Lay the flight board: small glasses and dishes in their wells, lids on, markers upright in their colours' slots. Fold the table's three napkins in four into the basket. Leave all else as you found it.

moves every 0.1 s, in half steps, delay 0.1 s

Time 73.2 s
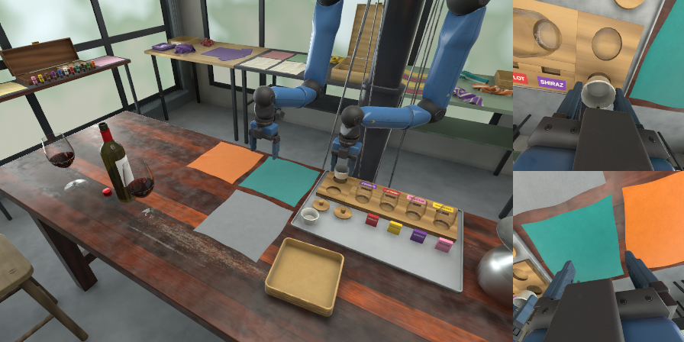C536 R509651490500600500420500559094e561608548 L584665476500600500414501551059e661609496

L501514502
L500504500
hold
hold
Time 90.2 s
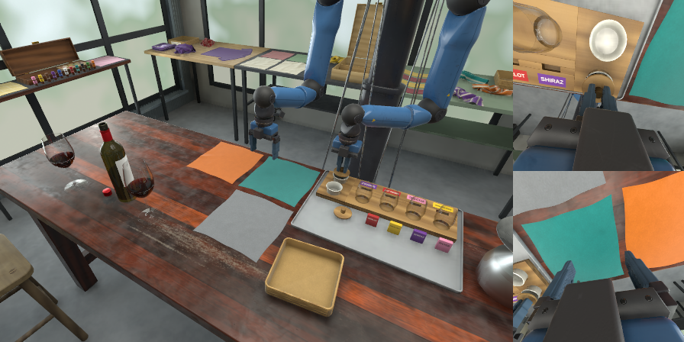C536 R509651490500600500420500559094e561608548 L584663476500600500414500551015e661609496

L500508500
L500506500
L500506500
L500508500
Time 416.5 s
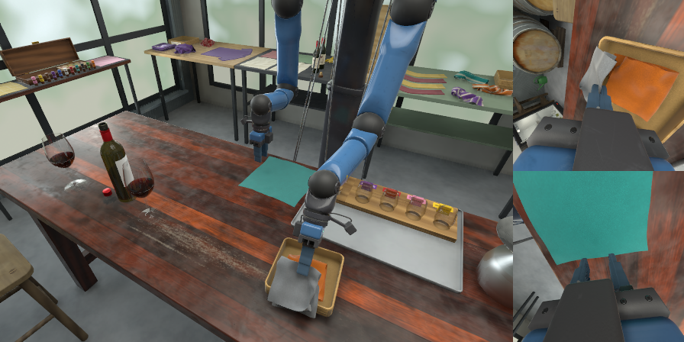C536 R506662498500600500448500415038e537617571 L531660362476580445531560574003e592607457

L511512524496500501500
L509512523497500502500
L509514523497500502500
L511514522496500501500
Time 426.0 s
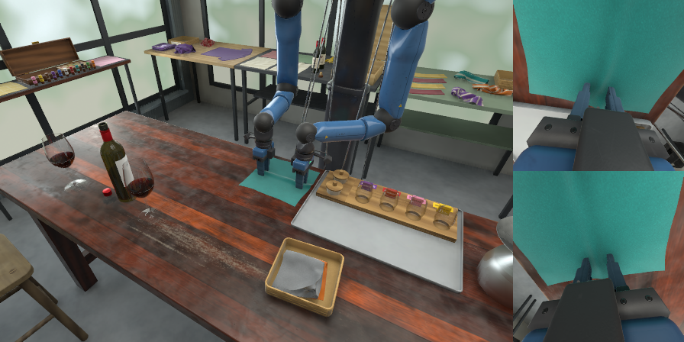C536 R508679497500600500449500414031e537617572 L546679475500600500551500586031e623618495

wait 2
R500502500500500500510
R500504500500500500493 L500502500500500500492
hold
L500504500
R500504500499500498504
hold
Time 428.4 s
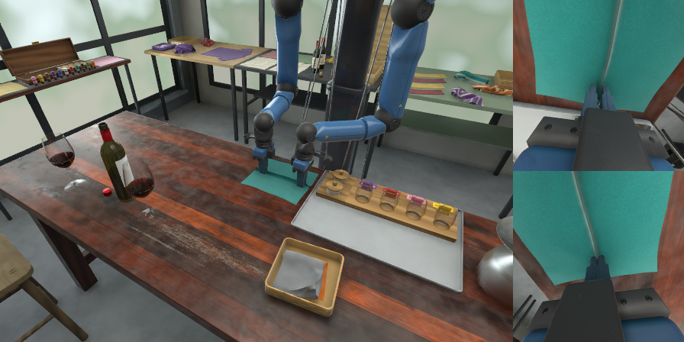C536 R508679497500600500449500414002e537617572 L546679475500600500551500586011e623618495

hold
hold
R500506500
hold
R500504500
hold
hold
hold
hold
hold
hold
hold
hold
hold
hold
R500506500
hold
R500504500
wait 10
R500506500
hold
R500504500
hold
hold
hold
hold
hold
hold
hold
hold
hold
R500506500
hold
R500504500
hold
hold
hold
hold
hold
hold
hold
hold
R500494500 L500492500
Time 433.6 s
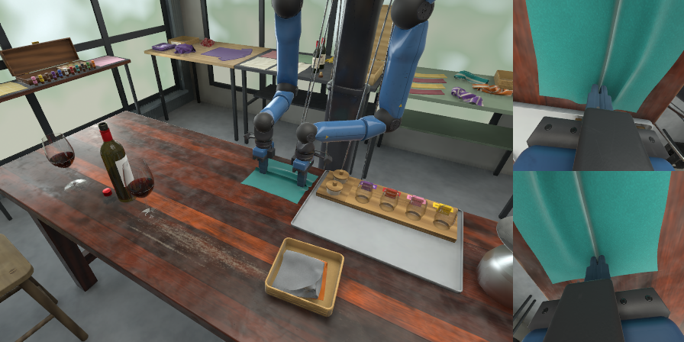C536 R508679497500600500449500414002e537617572 L546679475499600500551500586003e623618495

R498482501 L500480500
R497472500498502501500 L499470498498500501495
R499468498 L500466497
R499466498 L499464496498502501500
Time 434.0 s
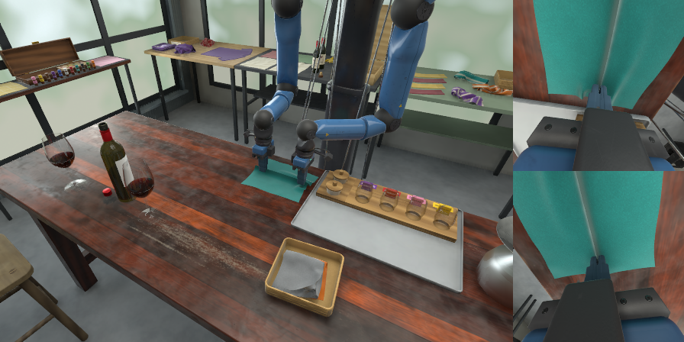C536 R508676497500600499448499414002e537617572 L546675475499600499551501586002e624618495

R499466498498500501500 L496464495498502501500
R498466497498502501500 L495466494498502501500
R494466495498502501500 L494466492
R491466492 L492466489498502501500
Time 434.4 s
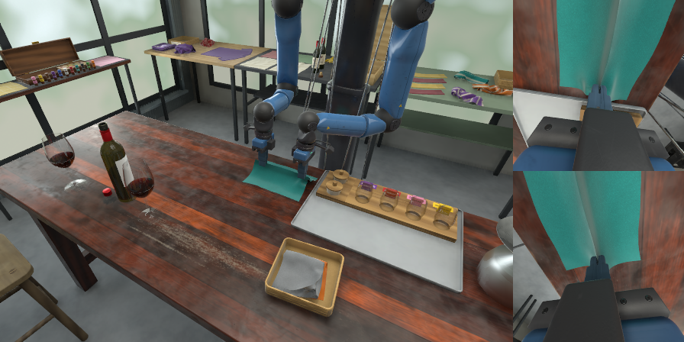C536 R508668497499600498447498415002e537617572 L545668474498600498552502585002e623618495

R491468487497502502500 L491466484496502501500
R487464482495502504500 L486464478494502502500
R482460479495502504500 L480462473495502504500
R478462474495502504500 L476462468495502504500
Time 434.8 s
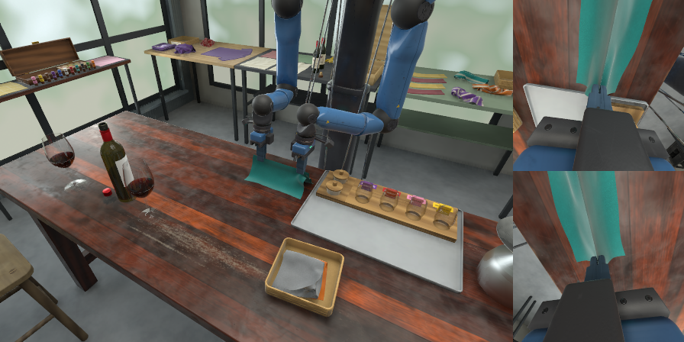C536 R506660494497600495447495416002e536617570 L543660470496600496554505584002e620618494

R477466469495504504500 L477466465494502502500
R476466468496504505500 L477468465494502502500
R473468467496502505500 L474468465495502504500
R472472466495502504500 L473472463495502504500
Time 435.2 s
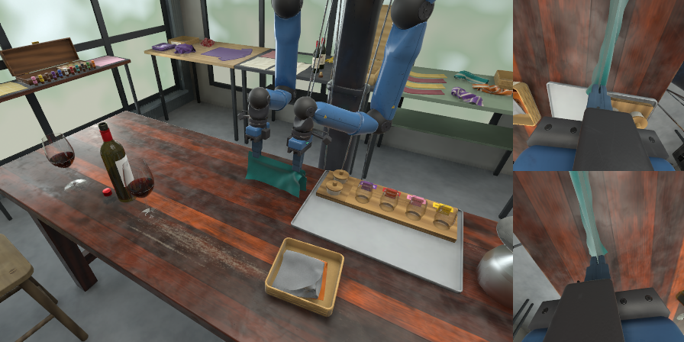C536 R501652487494600492445490417002e533618563 L537652463494600492555510583002e613618492

R473476463495502504500 L473476460494504502500
R468480457497502502500 L468480454
R462484451 L462486448
R459492448500502500500 L460492445
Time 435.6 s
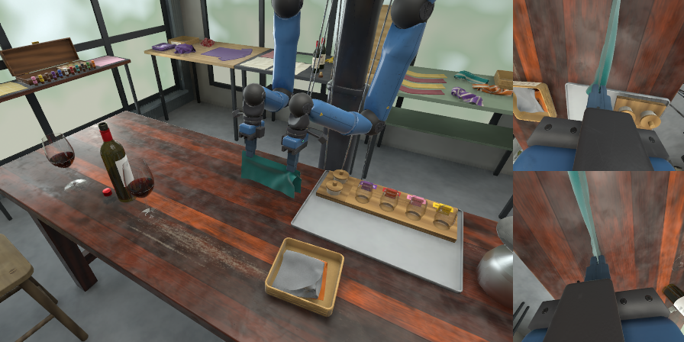C536 R494647479492599489444486418002e529618553 L531646454492599489556513581002e605617488

R460496445 L460496442498502501500
R460498445 L459498441
R461498447 L460500442
R458498446 L460498445
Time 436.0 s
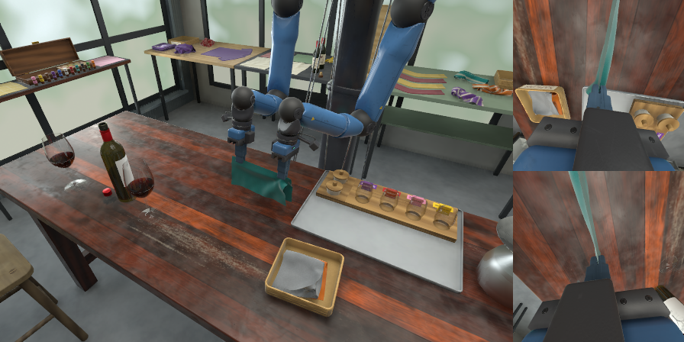C536 R486646467492599489443487419002e523616540 L522645441492599489557513581002e594614481

R458498446500502500500 L460498445
R458500446 L458500444500502500500
R460500445498502501500 L460500442
R460498445 L459498441
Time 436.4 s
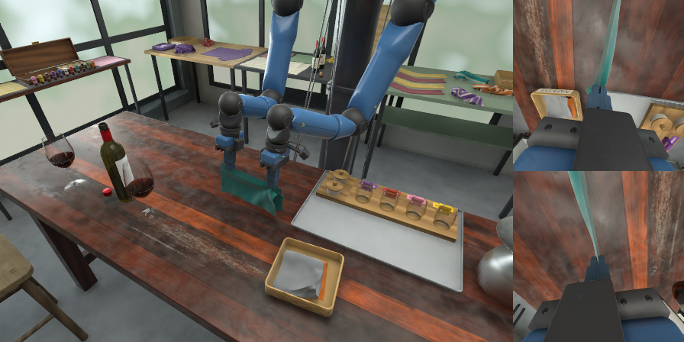C536 R477645455493599489442487419002e516612528 L513645429492599490558513581002e584609474

R460498445 L460498442497502500500
R459498448501502502500 L461498444
R462498451 L462498448
R469498461 L468498457
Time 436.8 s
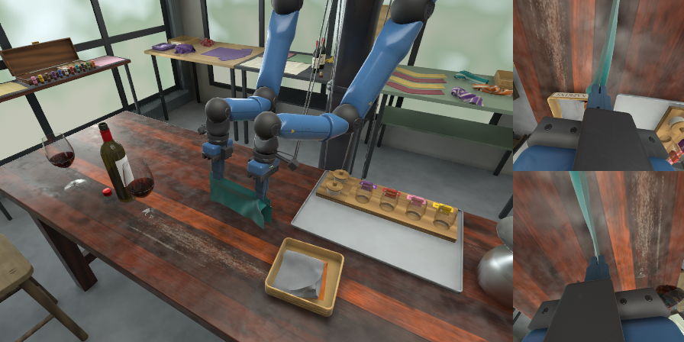C536 R468645442492599489441487420002e509606517 L504645416492599490559513580002e574602465

R478500474498500501500 L479500468
R488500487 L491500484
hold
hold
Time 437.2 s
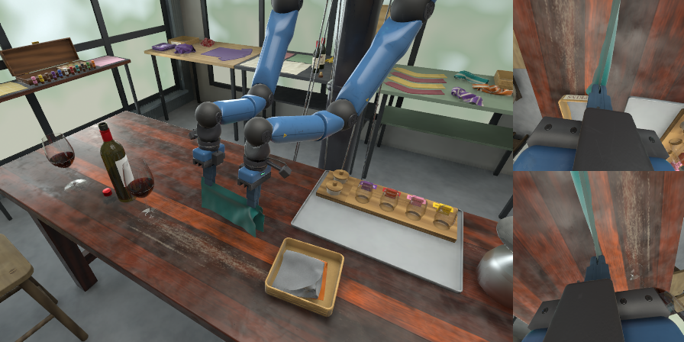C536 R463645435492599489441487420002e506601511 L498645409492599490559513580002e569596460

hold
hold
hold
hold
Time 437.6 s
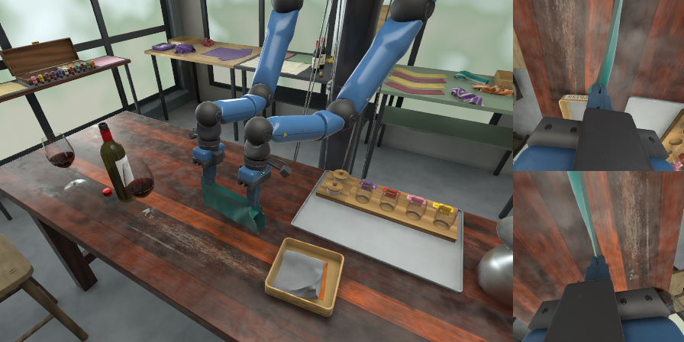C536 R463645436492599489441486420002e506601511 L498645409491599489559514580002e569596460

hold
hold
hold
hold
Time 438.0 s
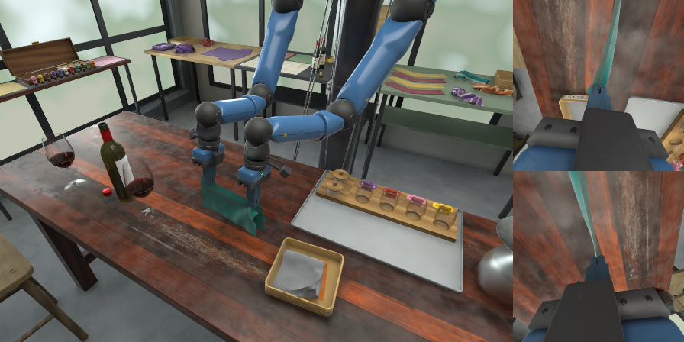C536 R463645435492599489441486420002e506601511 L498645409491599489559514580002e569596460

hold
hold
hold
hold
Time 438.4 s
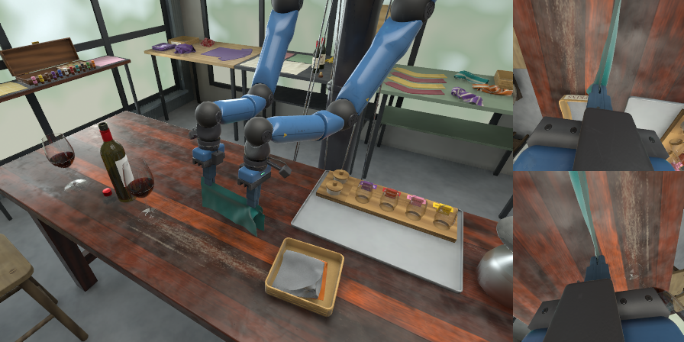C536 R463645435492599489441486420002e506601511 L498645409491599489559514580002e569596460

hold
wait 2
R504510505497500502500 L504510505497500502500
R507520510494500505500 L507520510494500505500
R512526516493502508500 L512526516492500506500
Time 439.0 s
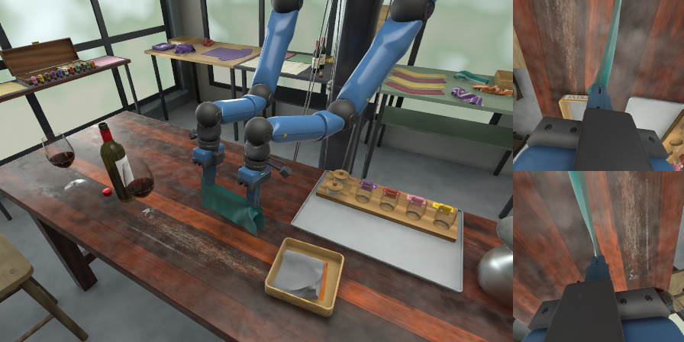C536 R463646436492599487441485420002e506602512 L499645409491599489559515580002e570597461

R514526519492502509500 L514524519490500507500
R519522523490500507500 L518522524489500508500
R521520525490500507500 L519520526490500507500
R519520526490500507500 L519518526489500506500
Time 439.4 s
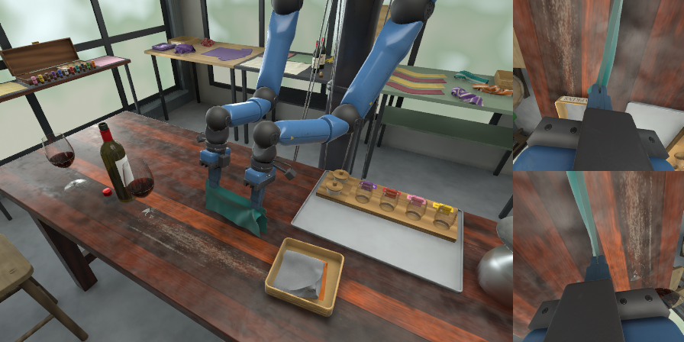C536 R466651439487597481442477422002e511607520 L501651413485597482558523578002e577604467

R519520526490500507500 L519518526490500507500
R519520526492500509500 L519520526490500507500
R519518526492500509500 L519520526490500507500
R519518526490500507500 L519518526490500507500
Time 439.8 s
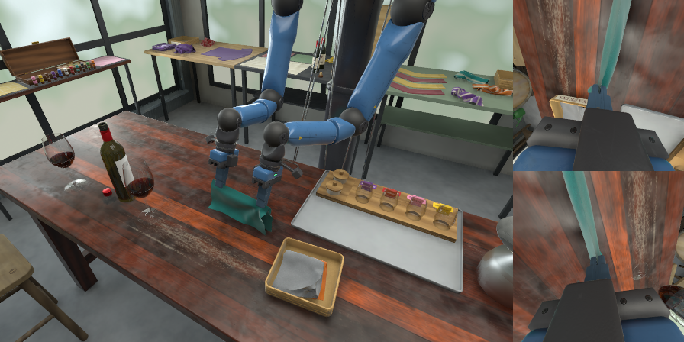C536 R470656445481595474443468424002e517613530 L506655419481595474556532576002e585610474

R519520526490500507500 L521518525490500507500
R519520526492500506500 L518520524490500507500
R519520526492500506500 L518520524490500507500
R519520523490500507500 L518520524492500506500
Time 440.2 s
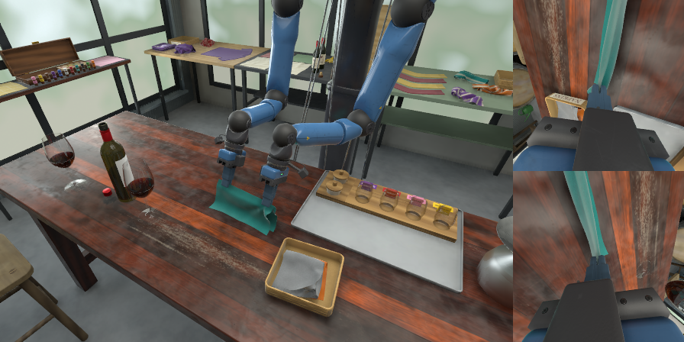C536 R474660451476592468445460426002e523616541 L510659425475591468554541574002e594614481

R519520523490500507500 L518520524492500506500
R517520523490500507500 L519520523490500507500
R517520523490500507500 L518520521490500507500
R515520521490500507500 L515520521490500507500
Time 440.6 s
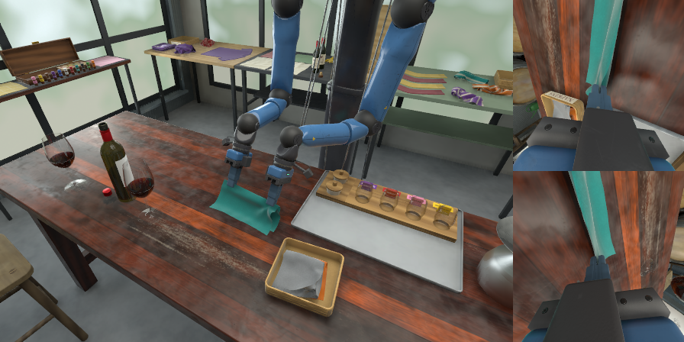C536 R478664456471588461448452430002e528618551 L514664430471588462552548571002e603617486

R515520521490500507500 L514520519490500507500
R515520521490500507500 L514520519490500507500
R515520521490500507500 L515520521490500507500
R514518519490500507500 L514518519490500507500
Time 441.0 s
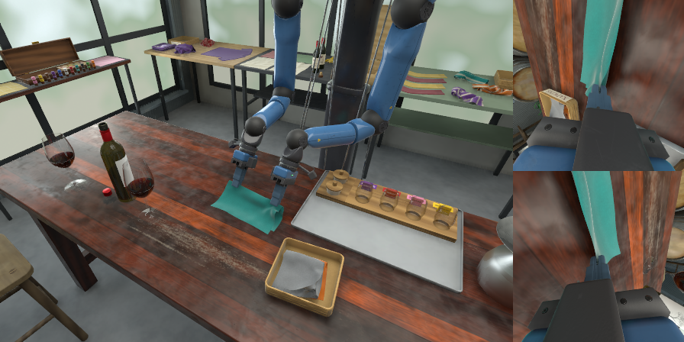C536 R482669460467583455450444434002e533618560 L517668434467583455549556567002e611618491

R513516518492500506500 L514518519492500506500
R512514516494500505500 L513516515494500505500
R511514514494500505500 L511512514494502505500
R509512513496500505500 L509512513495500504500
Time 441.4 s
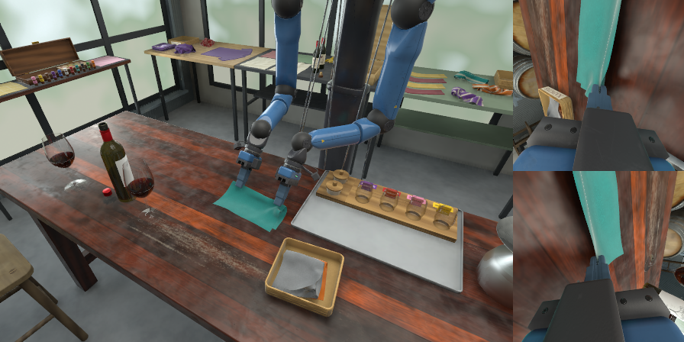C536 R485673464463578450453438437002e535618568 L520672438463578450546562563002e617618493

R511512514496498505500 L509512513495500504500
R509512513495500504500 L509510513495500504500
R509510513497500502500 L509510513496500505500
R506504508497500502500
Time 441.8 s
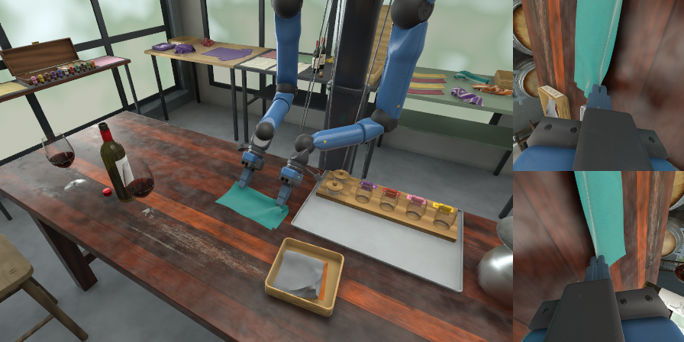C536 R487675467461575447455434439002e537617572 L522675441461575447545566560002e621618494

hold
L502500499
hold
hold
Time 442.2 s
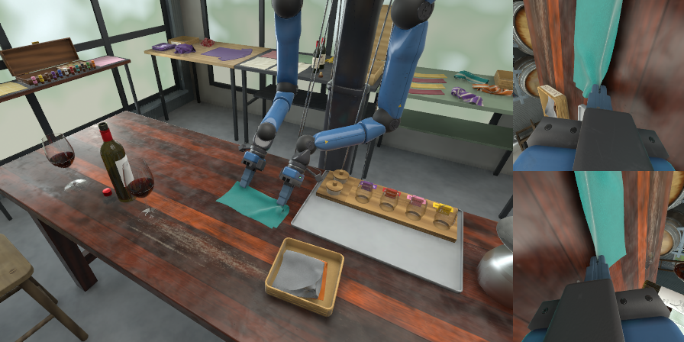C536 R488676468460574446456433440002e537617574 L523676442459574447544567560002e622618495

R500500500
R500500500500500500507 L500498500499500498510
R498498497 L499496498499500498507
R496494495500500500514 L496496495500500500514
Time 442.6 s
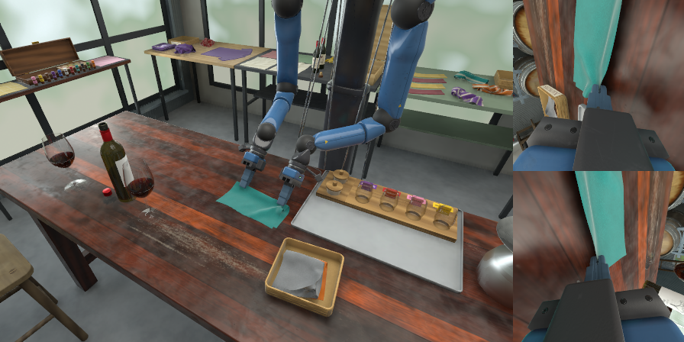C536 R488676468460574446456433440002e537617574 L523675442460574447544567560002e622618495

R496494495 L495494494
R496494495500500500510 L495492494500500500512
R496494495 L496492495
R495494496 L496494495
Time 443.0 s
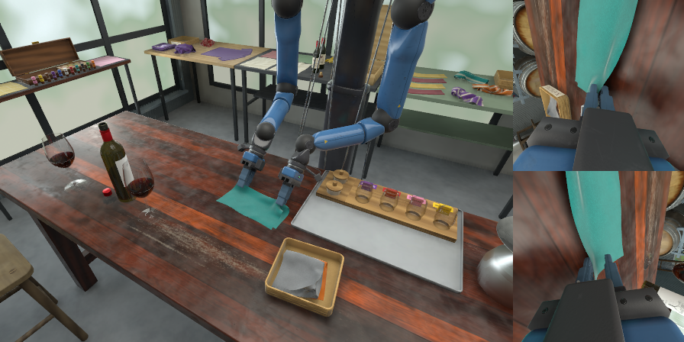C536 R487675467460574446456433440024e537617573 L522674441460574447544567560011e621618494

R496496498
R500496500 L500498500
R506494505 L505494506
R509492513 L511490514
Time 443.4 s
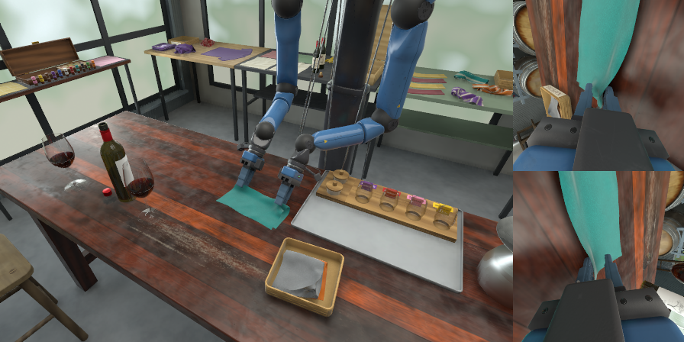C536 R487674467460574446456433440024e537617572 L522673440460574447544567560024e621618494

R513490518 L514490519
R514488519 L514488519
R511486519502500499500 L510484517503496500500
R509486523503500498505 L506480515507494500507
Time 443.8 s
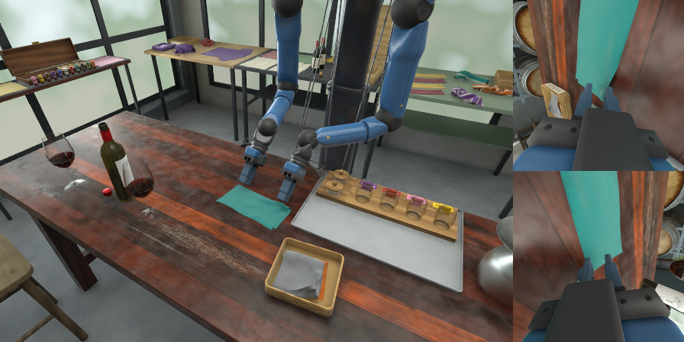C536 R489672471460574446456433440024e538616577 L525671444460574447544567560024e625618495

R506480528506500495500 L503478515516488498500
R503472538513500491511 L501474512522482499513
R500466544518500487500 L496470508523480498500
R497462550519500486507 L493470508525480497505
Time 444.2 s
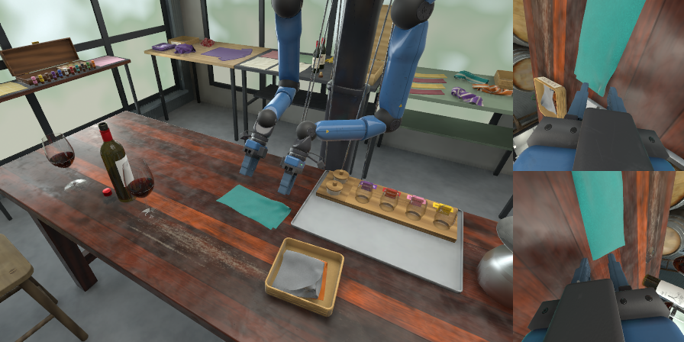C536 R490666478464580452453440436035e540615580 L525665447466581453537558572037e624618495

R495462554519500486500 L489474506526480498500
R493466555519500486508 L485476503524480499505
R490470557516500488500 L485482503522478499500
R487472559514500489508 L487486502518476497505
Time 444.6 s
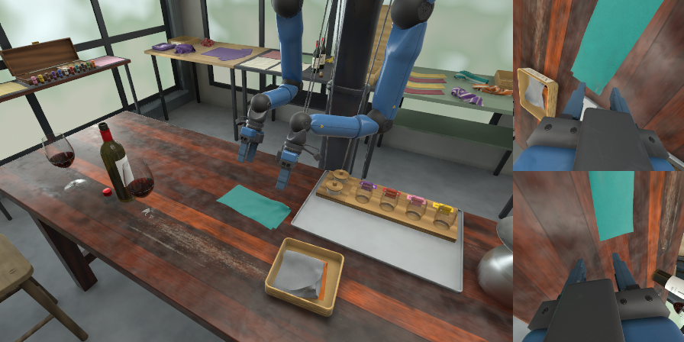C536 R489658490473589463447455428050e544615580 L523660448473589464525543587047e615618493

R486474562514502489500 L487490499513472498500
R485476561513502491508 L486492498512470499504
R485478561513500491500 L483496497513470501500
R486480558513500491503 L483498497513470501504
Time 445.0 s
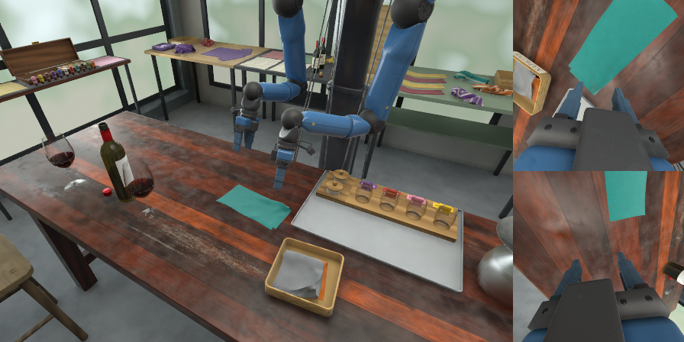C536 R486653503480594472444466425066e549614579 L519658448481593469506533594056e607618490

R487484547511500494500 L483498497512470499500
R491488532509500496500 L482498496510472500505
R496494518 L480500497510472500500
L480500497512470499504
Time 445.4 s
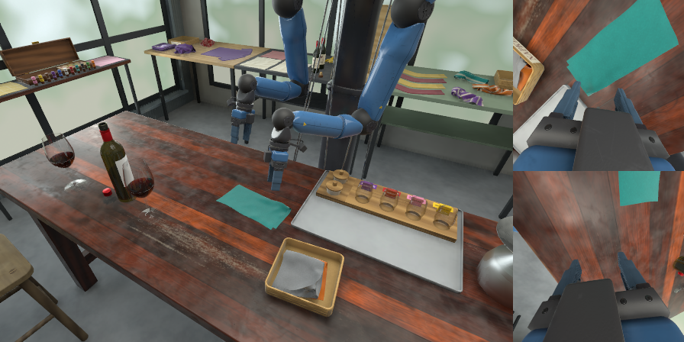C536 R484649512485597479443474422069e551614575 L515658448487596473484525596065e599616487

L480500497512470499500
L480500497512470499504
L479500498513472501500
L479500498513472501505
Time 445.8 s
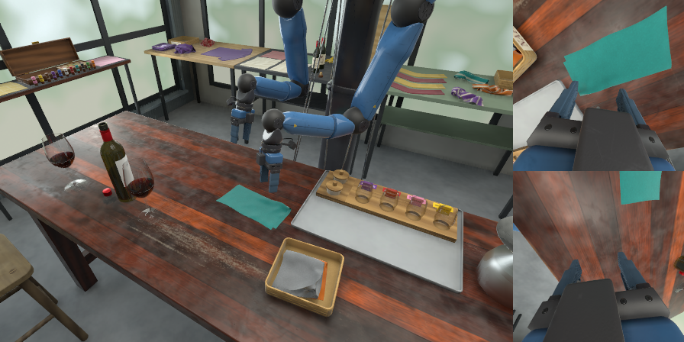C536 R484649512485597479443474422069e551614575 L511658447494598480462516591073e590614484

L480500497510470500500
L480498497510470500504
L480498497512470499500
L479500498513470501504
